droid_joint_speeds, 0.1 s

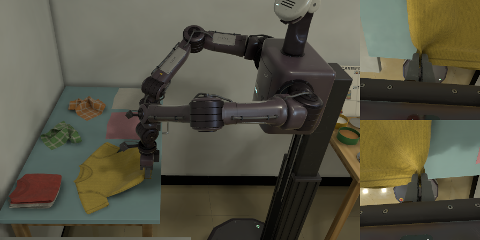R joints 96 15 -122 75 -62 13 -28, 550 -94 957, 0 0 -100, 0 -100 0, 4. L joints 97 15 -123 75 -61 13 -28, 551 99 955, 0 0 -100, -1 -100 0, 3. Torso joints 847. Base. Camera 489 1036 1868, -5 -82 -57, -100 3 4

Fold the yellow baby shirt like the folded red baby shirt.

[0.25, 0.02, 0.10, 0.00, -0.22, 0.20, -0.07, 0.95, 0.23, 0.00, 0.09, -0.03, -0.21, 0.20, -0.07, 1.00, 0.000, 0.000, 0.000, 0.00]
